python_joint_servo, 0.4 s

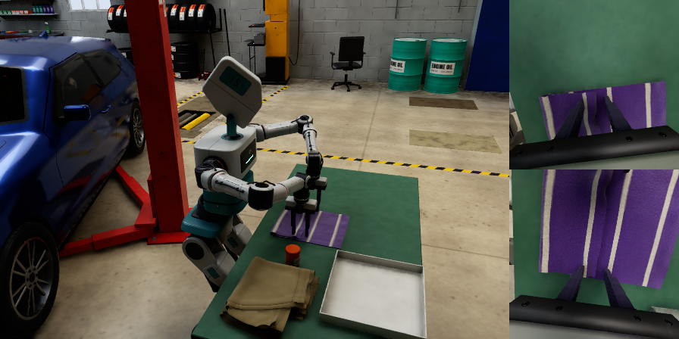R joints 95 31 -103 108 -89 78 -12, 412 -101 32, 0 0 -100, 100 -3 0, 48. L joints 98 34 -107 108 92 -76 -18, 420 124 32, 0 0 -100, 100 -2 0, 48. Torso joints 287. Base. Camera 707 -1528 1022, -30 86 -42, 95 32 -3
right.servo_j([1.658, 0.533, -1.805, 1.882, -1.552, 1.369, -0.205])
right.gripper.move(0.048)
left.servo_j([1.713, 0.586, -1.874, 1.890, 1.614, -1.323, -0.315])
left.gripper.move(0.048)
torso.move(0.287)
base.move(0.000, 0.000, 0.000)

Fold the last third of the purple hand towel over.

right.servo_j([1.682, 0.487, -1.792, 1.683, -1.482, 1.397, -0.366])
left.servo_j([1.725, 0.519, -1.851, 1.680, 1.691, -1.361, -0.467])
torso.move(0.286)
